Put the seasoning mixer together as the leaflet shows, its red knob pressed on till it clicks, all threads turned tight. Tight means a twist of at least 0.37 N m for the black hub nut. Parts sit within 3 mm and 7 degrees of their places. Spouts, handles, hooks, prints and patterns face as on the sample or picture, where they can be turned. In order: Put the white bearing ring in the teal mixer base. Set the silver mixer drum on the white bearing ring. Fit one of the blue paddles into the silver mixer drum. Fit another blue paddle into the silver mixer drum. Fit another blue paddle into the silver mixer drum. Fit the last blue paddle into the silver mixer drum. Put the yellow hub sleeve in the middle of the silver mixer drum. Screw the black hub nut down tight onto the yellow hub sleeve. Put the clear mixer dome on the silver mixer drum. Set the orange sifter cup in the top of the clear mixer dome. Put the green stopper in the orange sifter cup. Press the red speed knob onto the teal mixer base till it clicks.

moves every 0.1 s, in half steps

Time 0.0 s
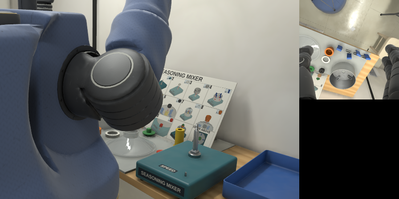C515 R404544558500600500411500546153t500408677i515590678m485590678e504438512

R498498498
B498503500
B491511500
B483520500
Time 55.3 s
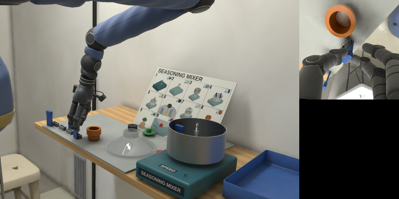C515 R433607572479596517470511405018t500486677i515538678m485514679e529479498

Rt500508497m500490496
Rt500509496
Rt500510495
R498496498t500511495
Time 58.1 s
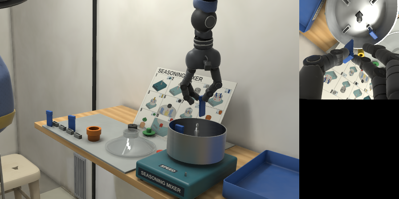C515 R549563522511596524401510506016t500489676i515538678m485515679e569458402

R539570483502514498500e505534478
R515580493502506498500
R502562498
R496538499
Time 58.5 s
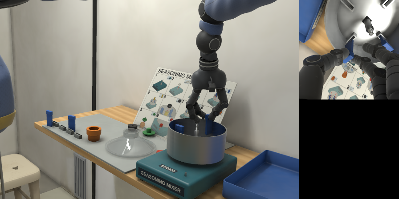C515 R553579521513596524401511511016t500489676i515538678m485515679e570465401

R493514497
R495502497
hold
hold
hold
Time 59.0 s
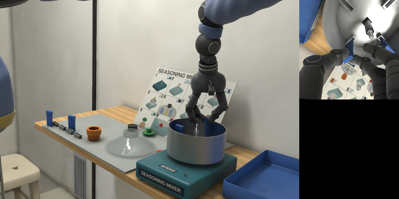C515 R553580520513596524401511511016t500489676i515538678m485515679e570466401

R496496501
R496496501
R494496501
hold
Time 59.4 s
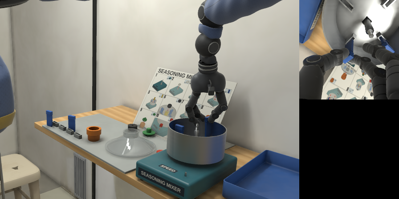C515 R553580521513596524401511511016t500489676i515538678m485515679e570466401

hold
hold
R500498498502498502500
R501502496508496506500
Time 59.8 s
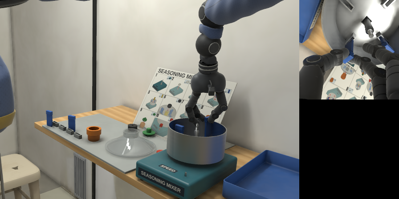C515 R553580521512596526401510510016t500489676i515538678m485515679e570466400

R503504493510494508500
R503506493508496506500
R499506496505498505500
R498506498
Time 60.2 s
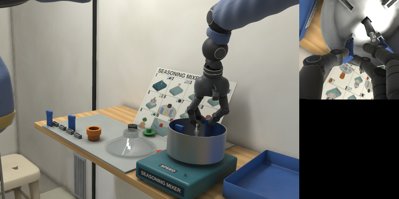C515 R554582520507595530400505508016t500489676i515538678m485515679e570469394

R496506499
R496506499
R498506498
R498508498
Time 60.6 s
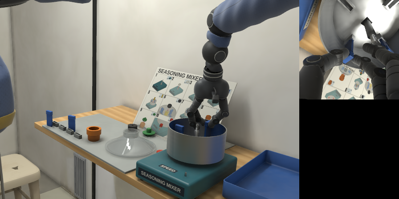C515 R554585520507595531400505508016t500489676i515538678m485515679e570470393

R498506498
R498506498
R498506500
R496506501
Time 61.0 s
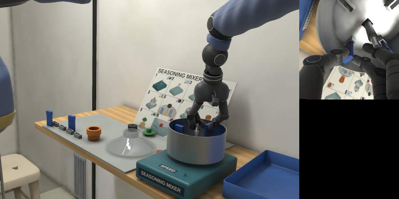C515 R554587520507595531400505508016t500489676i515538678m485515679e570471394

R496506499e500500502
R498506498
R498504498
hold
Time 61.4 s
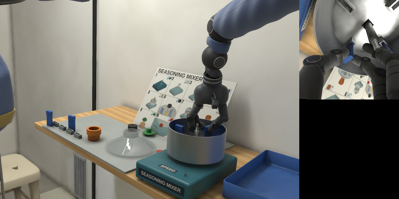C515 R554589520507595531400505508016t500489676i515538678m485515679e570471394

R496498499
hold
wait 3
R500498498
R499498496
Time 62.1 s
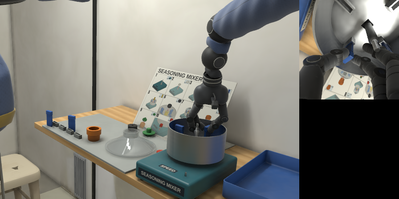C515 R554589520507595531400505508016t500489676i515538678m485515679e570471394

R498496498
hold
hold
hold
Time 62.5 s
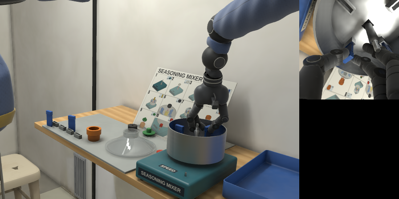C515 R554589520507595531400505508016t500489676i515538678m485515679e570471394

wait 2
Rt500496500m500502500
Rt500494500m500504499
Rt500495499m500504499
Rt500495499m500504499
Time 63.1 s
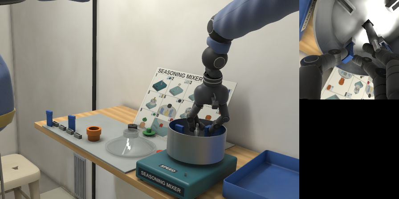C515 R554589520507595531400505508022t500484676i515538678m485518678e570471394

Rt500499500m500506500
Rm500507500
Rt500502501
hold
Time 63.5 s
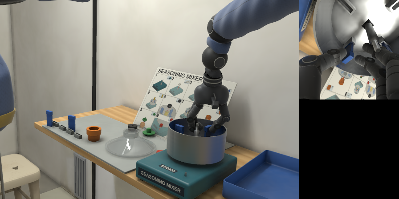C515 R554589520507595531400505508026t500483676i515538678m485525678e570471394

Rt500501501
hold
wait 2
R497482497
R496464499
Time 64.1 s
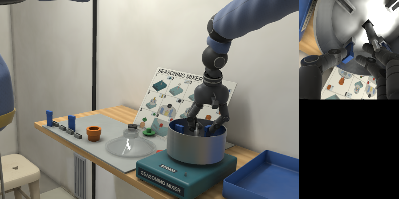C515 R554588520507595531400505508026t500484677i515538678m485526678e570471394

R489440505500502500500
R474426512498506500500
R443434529496514501500e499468549
R414458546494522501500e496464593
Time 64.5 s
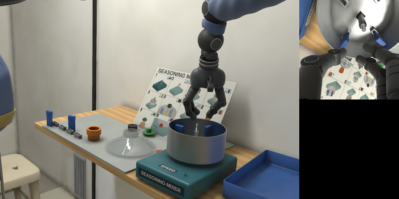C515 R548575523508595530401504513026t500484677i515538678m485526678e570466398

R394484559492526502500e493476623
R385502563493530504500e486486637
R379512562495532503500e476490647
R382512559494530501500e466490649
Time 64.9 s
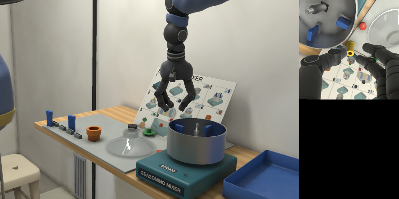C515 R524574536512597523406503534026t500484677i515538678m485526678e566461428

R382514559496530501500e457494647
R382516559496532501500e447498647
R382516559496532501500e439506645
R383514563496530501500e429508641
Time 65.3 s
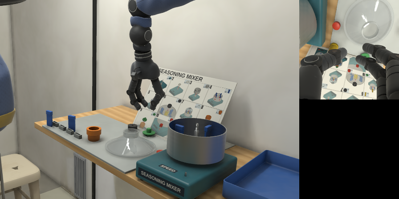C515 R499578549516597517417504555026t500484677i515538678m485526678e554460461

R381516562496530501500e420512637
R382516559498532498500e413516631
R383514561498532498500e407520624
R385516561498530498500e401522615
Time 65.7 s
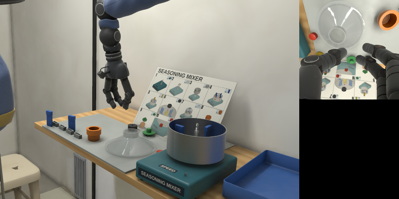C515 R474582563519598510432506573026t500484677i515538678m485526678e534462491

R383516561499530496500e395520608
R383516561499530496500e384526604
R382514559499532496500e382530594
R384516559499530496500e378524585
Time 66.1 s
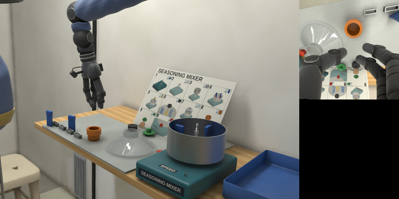C515 R449586577523597503452509587026t500484677i515538678m485526678e509467514

R386516559501530496500e368514579
R390516558501528494500e364504570
R395518552501526496500e358484561
R408520545501524496500e361468548
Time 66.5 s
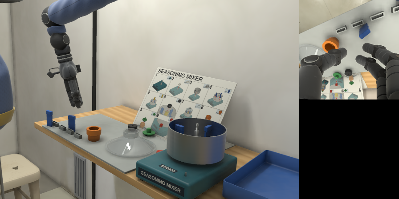C515 R425591589527596496473512595026t500484677i515538678m485526678e478466530

R438518533503516497500e394468530
R465518518503508497500e432478515
R487512507e467494508
R498504500e492500502
